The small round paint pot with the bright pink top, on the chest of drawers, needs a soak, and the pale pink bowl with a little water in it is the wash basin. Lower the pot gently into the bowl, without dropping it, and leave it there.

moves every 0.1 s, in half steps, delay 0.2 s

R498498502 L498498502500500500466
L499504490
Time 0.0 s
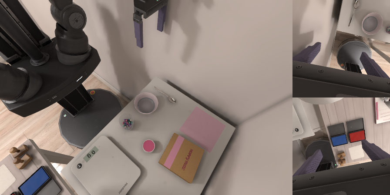C561 R386599226500600500436500423110e338515294 L501588362500600500436500423110e425509397

L498510470498500498500
L499518444498500496500
L499526422495500495500e519504477
L499528411495500495500e510504448
L499530407495500495500
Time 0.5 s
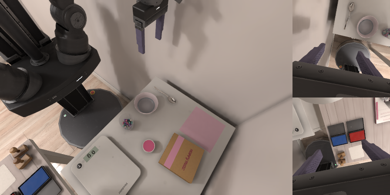C561 R386599226500600500436500423110e338515294 L501592350502600498436500423079e429510395

L499532405493500495500
L499534407493500495500
L499534409493500495500
L499534407493500493500
L499536409493500493500
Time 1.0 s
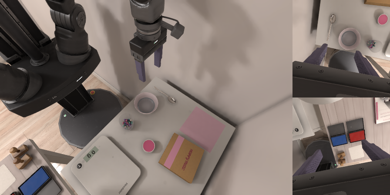C561 R386599226500600500436500423110e337515294 L501601324506600495436500423076e429513375

L499538411495500495500
L501538411493500495500e493536424
L501540409493500493500e491540427
L499544411493500493500e489544429
L500546415493502495500e492550431
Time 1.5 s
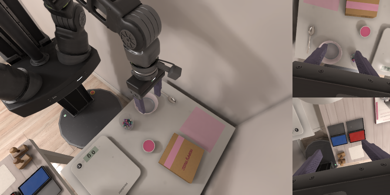C561 R386600226500600500436500423110e337515294 L501612299512599491436500423076e428522355

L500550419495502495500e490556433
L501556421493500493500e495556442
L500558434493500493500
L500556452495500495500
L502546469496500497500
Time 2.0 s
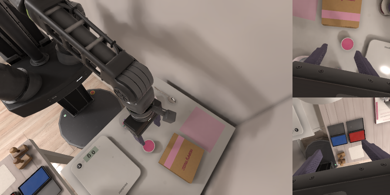C561 R386600226500600500436500423110e337515294 L501628277516598487436500423076e427537338

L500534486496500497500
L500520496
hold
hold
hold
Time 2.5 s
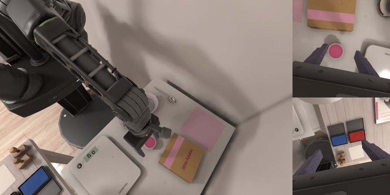C561 R386599226500600500436500423110e337515294 L501636272518597485436500423076e428541334

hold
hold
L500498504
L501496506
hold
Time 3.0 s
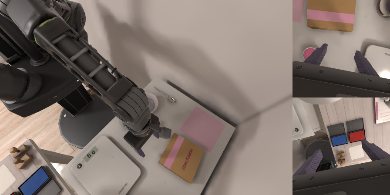C561 R386600226500600500436500423110e337515294 L501636272518597485436500423076e428541334

hold
L501500506
L505500522e496496502
L513498539e495492505
L518496552e499484512
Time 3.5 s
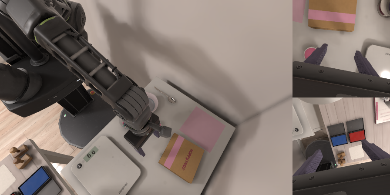C561 R386600226500600500436500423110e337515294 L502636274519597485436500423076e427541335

L520498562e506478519
L520500564e511476521
L522504562
L518520550
L510536535e509508495
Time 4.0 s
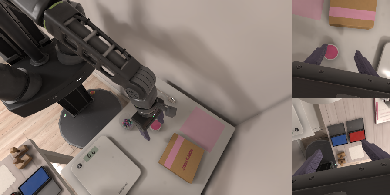C561 R386599226500600500436500423110e337514294 L507637290519597484436500423076e429534340

L504538518e502520484
L501532508500500500470e502520484
R500498502 L500520502
L500510502
hold
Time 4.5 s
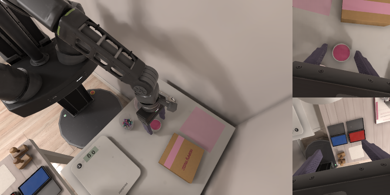C561 R386600226500600500436500423110e337515294 L509645294518597484436500423071e430538338

hold
hold
hold
L500484502
L498468502500500500496
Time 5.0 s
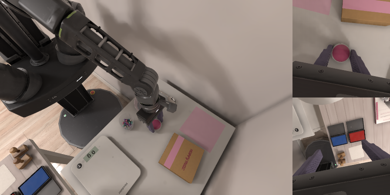C561 R386600226500600500436500423110e338515294 L509646294518597485436500423049e430538337

L497452506
L494442515
L484446538
L477458557
L472474570
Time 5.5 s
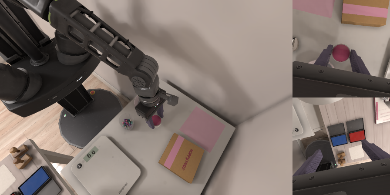C561 R386600226500600500436500423110e338515294 L507634298519597484436500423049e426531343

L468486572
L470496566
L476504555
L485510540
L491510525
